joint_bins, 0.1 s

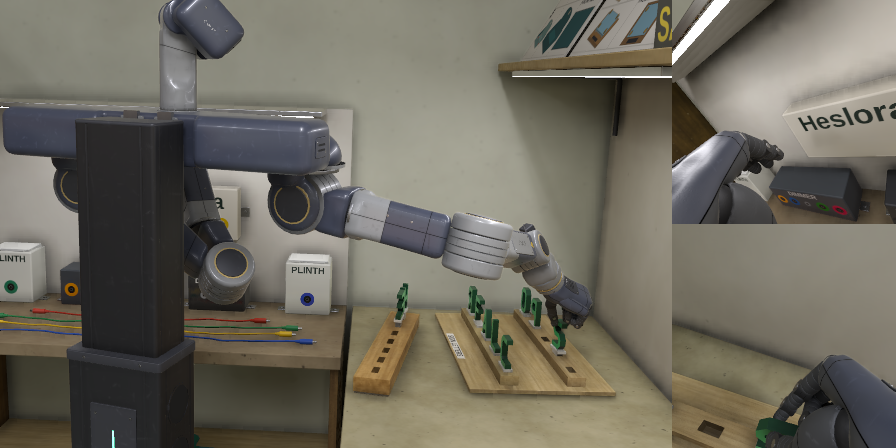R joints 96 82 -101 80 55 -36 84, 466 -635 983, 49 16 -86, 31 -95 0, 1, tips 15 35 125, 16 58 126, 7 44 71, -10 40 63, -21 39 56. L joints -77 62 47 133 -95 -81 11, 387 228 1181, 34 20 -92, -53 -77 -36, 96, tips 15 12 123, 21 -106 124, 4 -106 125, -13 -107 122, -28 -104 102. Torso joints 636. Base. Camera -1126 -643 1462, 94 29 -19, 30 -95 3

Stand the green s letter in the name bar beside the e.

129 131 131 131 131 125 127 0 128 128 128 128 128 128 128 128 127 128 128 127 128 128 128 128 128 128 128 128 128 128 255 128 128 128 128 128 128 128 128 128 128 128 128 128 128 128 128 128 128 128
